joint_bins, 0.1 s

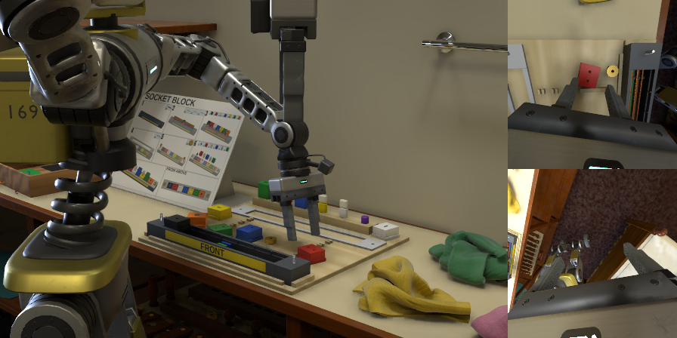R joints -3 115 32 113 -56 104 -145, 313 -345 1229, 0 0 -100, 0 -100 0, 110. L joints 75 74 -108 110 79 -47 -19, 374 311 849, 13 -21 -97, -83 -55 1, 50. Torso joints 472. Base. Camera 273 -1180 1361, 0 97 -24, 100 0 0

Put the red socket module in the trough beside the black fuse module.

128 128 128 128 128 128 128 255 128 125 129 125 130 128 127 116 128 128 128 128
